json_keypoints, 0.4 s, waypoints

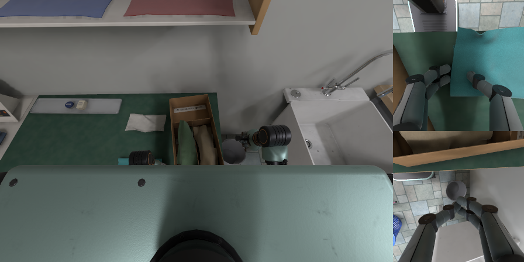R 325 -233 157, 25 5 -97, 97 0 25, 0, tips 0 -4 145, 12 5 146, -12 4 146. L 219 217 19, 0 0 -100, 5 100 0, 30, tips 0 24 146, 12 -23 146, -12 -23 147. Base. Head 0 66. Camera 110 0 770, 41 0 -91, 0 -100 0
{"right": {"points": [294.9, -239.2, 273.3, 315.0, -232.8, 154.8, 334.4, -232.8, 159.8], "thumb": [0.0, -4.5, 145.0], "index": [11.5, 4.5, 146.0], "middle": [-11.5, 3.9, 146.2]}, "left": {"points": [219.4, 217.4, 138.9, 220.4, 241.9, 18.8, 217.7, 192.0, 19.0], "thumb": [0.0, 23.9, 145.7], "index": [11.5, -23.0, 146.4], "middle": [-11.5, -23.3, 146.7]}, "base": [0.0, 0.0, 0.000], "head": [0.000, 1.149]}

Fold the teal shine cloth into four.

{"right": {"points": [294.4, -239.9, 273.3, 314.5, -233.2, 154.7, 334.4, -233.2, 159.8], "thumb": [0.0, -2.9, 144.8], "middle": [-11.5, 2.4, 145.4]}, "left": {"points": [219.7, 217.2, 135.4, 220.5, 241.5, 15.3, 218.2, 191.9, 15.5], "thumb": [0.0, 23.9, 145.8], "index": [11.5, -22.5, 146.4], "middle": [-11.5, -23.3, 146.4]}, "base": [-0.2, -0.6, 0.000], "head": [0.000, 1.146]}
